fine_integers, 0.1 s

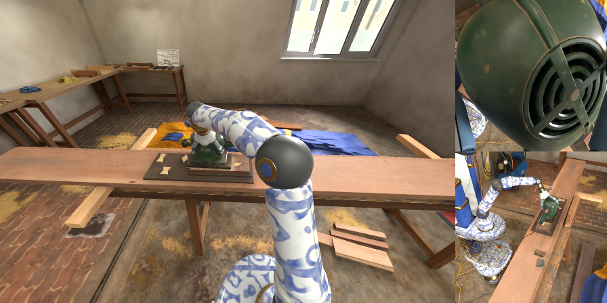R 602 255 227, 49 -2 -87, 41 -87 26, 140, tips 0 -80 146, 74 42 142, -60 34 148. Base. Head 1 39. Camera 25 152 660, 77 2 -63, 2 -100 0
60161,25473,22732,28098,7152,7326,13979,0,-7971,14604,7394,4216,14212,-5993,3392,14831,0,0,0,246,6849

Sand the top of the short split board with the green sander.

60363,27809,22770,27993,7172,7602,12530,-300,-4713,15081,1999,850,14715,-948,1886,14380,0,0,0,216,6834
